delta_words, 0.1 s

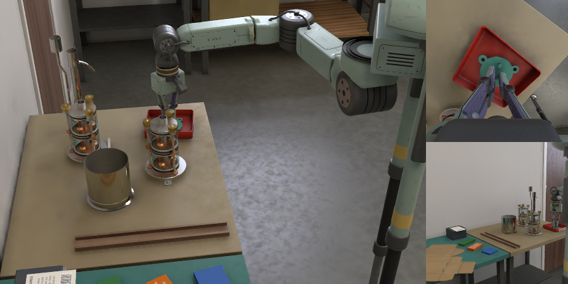R -130 984 1563, 0 100 0, 81 0 59, 7. Base. Camera 1026, 0 57 82, 100 0 0

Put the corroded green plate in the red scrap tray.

R down 3 tipaway 0 close 7 B500500500
